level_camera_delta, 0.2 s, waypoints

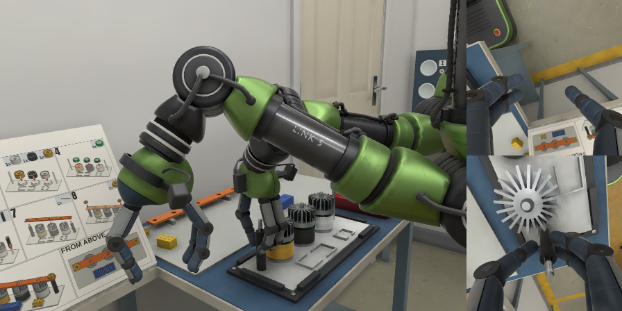R 37 316 629, 2 100 -3, 60 -4 -80, 16, tips 0 -17 145, 12 16 146, -12 17 146. L -98 250 445, 0 100 0, -91 0 -41, 55, tips 0 37 146, 12 -36 147, -12 -36 146. Base. Camera 375, -1 24 97, 100 4 0

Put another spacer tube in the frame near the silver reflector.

R500499501500500500512t500493500i500507500m500506500 L500500500t500500500i500500500m500500500 B500500500
